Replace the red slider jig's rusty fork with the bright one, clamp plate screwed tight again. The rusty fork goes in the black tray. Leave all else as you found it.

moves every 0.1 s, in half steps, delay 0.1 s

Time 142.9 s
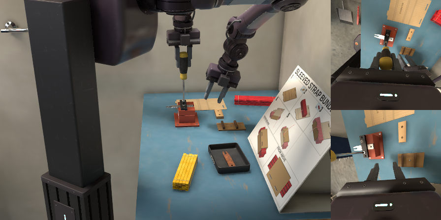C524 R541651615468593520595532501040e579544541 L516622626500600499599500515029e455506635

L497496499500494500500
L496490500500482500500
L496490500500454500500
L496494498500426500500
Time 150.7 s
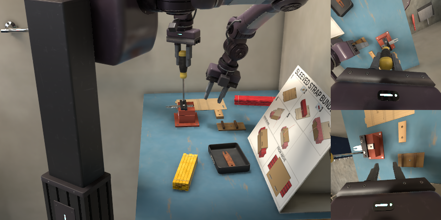C524 R541651615468593520595532501040e579544541 L516621626500600500409500542029e450525646

L497498499500384500500e503500498
L496498498500384500500e503500498
L496498498500384500500e502500499
L497498499500384500500e502500499
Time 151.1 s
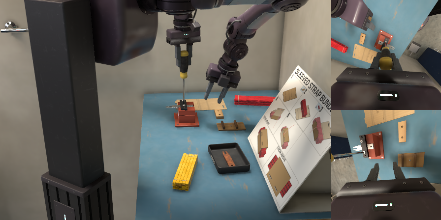C524 R541651615468593520595532501040e579544541 L516621626500600500411500455029e450524646

L497498499500384500500e503502498
L496498498500386500500e500502500
L496498498500390500500e500500500
L497498499500402500500e503500498
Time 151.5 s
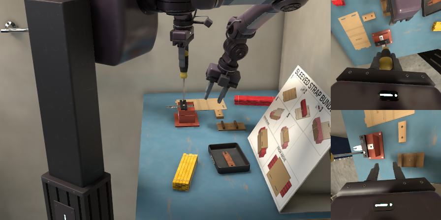C524 R541651615468593520595532501040e579544541 L516621626500600500479500402029e450524646

L497498499500440500500
hold
hold
hold
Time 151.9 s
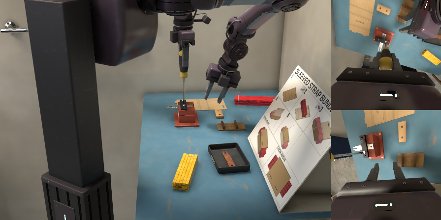C524 R541651615468593520595532501040e579544541 L516621626499600500526500403029e450525646

L496502500
L496504500
L496508500
L497510499499506498500
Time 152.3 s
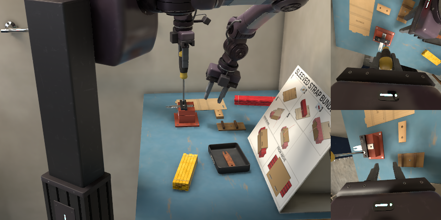C524 R541651615468593520595532501040e579544541 L516621626499600500526500403029e450525646

L496506498500542500500
L496504498500584500500e510478489
L495504499500606500500
L496504498500614500500
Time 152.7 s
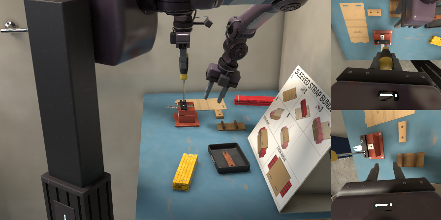C524 R541651615468593520595532501040e579544541 L516622626500600500483500401029e450523645

L496504498500618500500e515472482
L496504498500618500500
L495504499500618500500e516468476
L495504499500618500500
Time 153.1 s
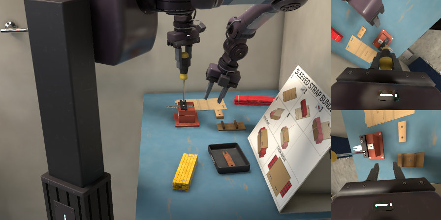C524 R541651615468593520595532501040e579544541 L516622626500600500413500451029e452516642

L495504499500618500500
L496504498503618501500e519472473
L496504498500618500500
L496504500500618500500e518472468
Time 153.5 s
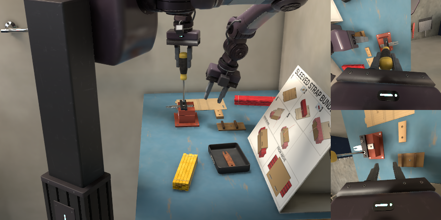C524 R541651615468593520595532501040e579544541 L516622626500600500408500538029e455508636

L495504499500618500500e513482476
L495504499502618499500e508500493
L495504499502618499500e507502496
L496504500500618500500e507502496
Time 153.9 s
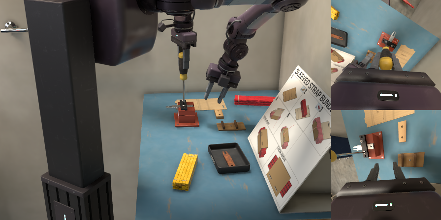C524 R541651615468593520595532501040e579544541 L516622626500600500473500596029e456504632

L496504500500616500500e506504499
L496504500500616500500e504506500
L496504500502618499500e505508501
L496504498502618499500e505508501
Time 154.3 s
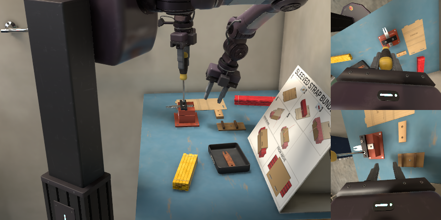C524 R541651615468593520595532501040e579544541 L516622626500600500558500582029e456503631

L497504499500612500500e502516511
L497504499500598500500e496528521
L496504500500560500500
hold
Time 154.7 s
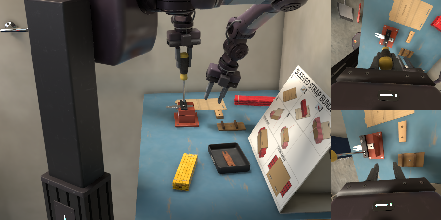C524 R541651615468593520595532501040e579544541 L516622626500600500598500519029e456505633

Le500512507
hold
hold
L496496500500494500500
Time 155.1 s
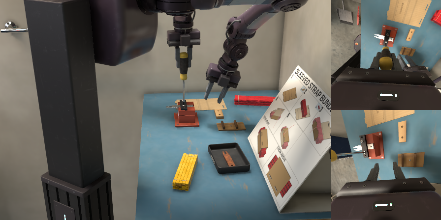C524 R541651615468593520595532501040e579544541 L516622626500600500599500515029e455507634

L496490500500482500500
L497488499500454500500
L496494498500426500500
L496498498502404499500
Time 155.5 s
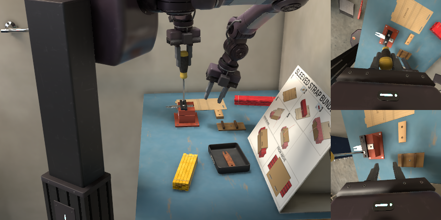C524 R541651615468593520595532501040e579544541 L516621626500600500592500540029e454507636

L497498499502390499500
L497498499500386500500
L497498499499384498500e494532517
L497498499500384500500
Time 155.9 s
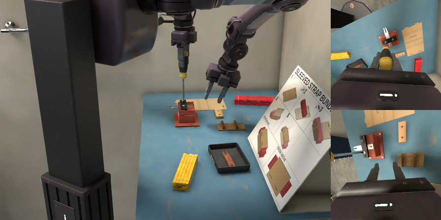C524 R541651615468593520595532501040e579544541 L516621626500600500531500595029e452514641

L496498498500384500500
L496498498500384500500
L496498500500384500500
L496500500500384500500e498526508
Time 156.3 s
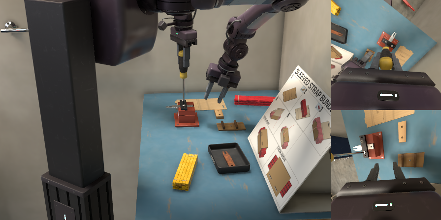C524 R541651615468593520595532501040e579544541 L516621626500600500445500584029e450521644

L497500499500384500500e503510501
L499498498500384500500e504508500
L496498498500384500500e503500498
L495498499500384500500e503498498
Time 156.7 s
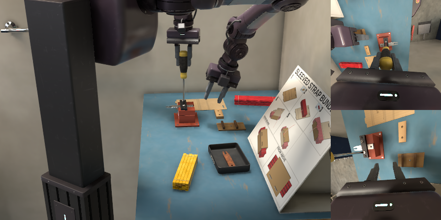C524 R541651615468593520595532501040e579544541 L516621626500600500400500509029e450525646

L496498498500384500500e502500499
L496498498500384500500e503498498
L496498498500384500500e503508501
L497498499500384500500e502502499
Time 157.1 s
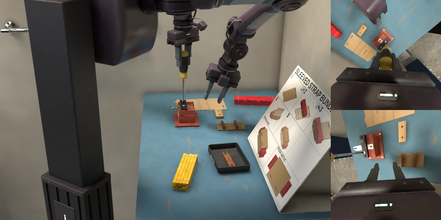C524 R541651615468593520595532501040e579544541 L516621626500600500431500428029e450524646

L496500500500384500500e502502499
L497498499500390500500e502500499
L496498498500404500500e503506501
L496498498500442500500
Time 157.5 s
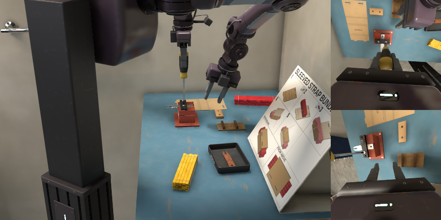C524 R541651615468593520595532501040e579544541 L516621626500600500509500400029e450525646

L497498499500480500500
hold
hold
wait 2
L496498498
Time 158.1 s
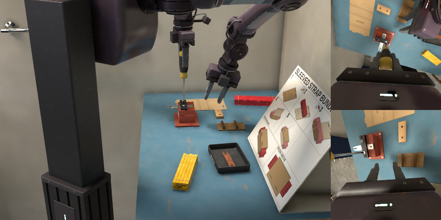C524 R541651615468593520595532501040e579544541 L516621626499600500526500403029e450526646

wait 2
L497500499499498498500
L497502499
L496506498500500500500
L497510499500508500500
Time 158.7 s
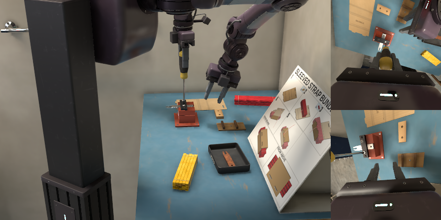C524 R541651615468593520595532501040e579544541 L516621626500600499526499404029e449526646

L497506499500544500500e508490493
L496504498500584500500
L496502498500606500500e509472488
L496502498500614500500
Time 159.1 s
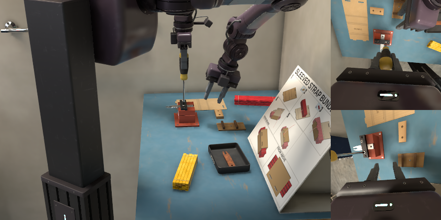C524 R541651615468593520595532501040e579544541 L516622626500600500493500400029e451524645

L496502498500618500500
L496502498500618500500e512468481
L496504500500616500500
L495504499500616500500e513470478
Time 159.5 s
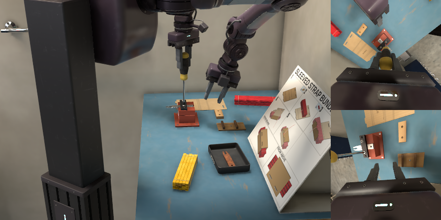C524 R541651615468593520595532501040e579544541 L516622626499600500418500443029e452516642

L496504498500618500500
L496504498500618500500
L496504498500616500500e516470472
L496504498500616500500
